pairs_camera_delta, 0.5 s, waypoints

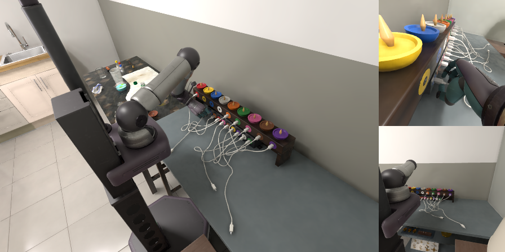R 116 -69 1239, 61 51 61, 48 37 -79, 9, tips 15 31 106, 18 65 109, 7 45 63, -10 42 56, -22 41 51. Base. Camera 801, -13 -75 -65

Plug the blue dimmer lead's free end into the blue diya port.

position x=-74 y=+15 z=-70 rotation rx=+5.5 ry=+18.7 rz=+17.9 grip=+2 thumb thumb_x=+2 thumb_y=-2 thumb_z=+0 index index_x=-1 index_y=+0 index_z=-1 middle middle_x=+0 middle_y=-1 middle_z=+11 ring ring_x=+0 ring_y=-2 ring_z=+9 little little_x=+0 little_y=-1 little_z=+7 | base forward=+0 left=+0 turn_left=+0.0
